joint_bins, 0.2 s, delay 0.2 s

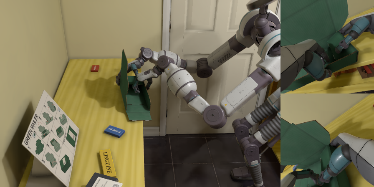R joints 64 18 -10 80 68 -61 40, 903 -114 874, 1 94 -35, 98 -8 -20, 116, tips 21 -12 152, 29 123 155, 5 126 155. L joints 76 17 -50 100 13 -87 64, 816 -40 845, 13 -15 -98, -98 -18 -11, 29, tips 19 -32 153, 30 -81 155, 6 -81 155. Torso joints 391. Base. Camera 834 1729 1902, 0 -85 -52, -100 1 -1

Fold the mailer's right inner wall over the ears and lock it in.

128 128 128 128 128 128 128 209 128 128 128 129 127 128 128 129 128 127 128 128 130 128 127 128 49 129 131 129 128 127 128 128 127 128 128 128 128 128
